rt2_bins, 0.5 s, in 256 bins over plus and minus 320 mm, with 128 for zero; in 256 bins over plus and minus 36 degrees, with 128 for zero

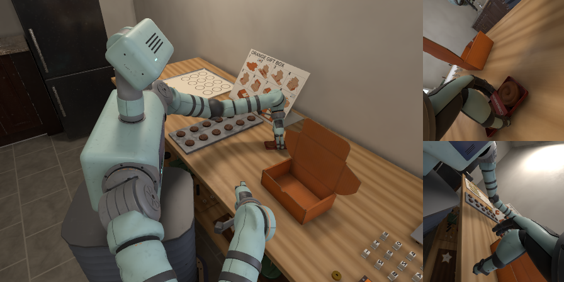R 316 -107 142, 3 37 -93, 8 92 37, 72, tips 13 -3 105, 17 81 106, 3 81 105. L 571 327 14, 14 -1 -99, 4 100 0, 51, tips 13 -6 105, 18 -70 105, 3 -70 105. Base. Camera 197 -600 757, 6 79 -61, 100 -8 0

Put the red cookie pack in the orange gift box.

0 128 128 128 128 128 128 30 128 128 128 128 128 128 128 128 128 128 128 137 128 128 128 148 128 126 128 128 129 128 128 129 128 128 128 128
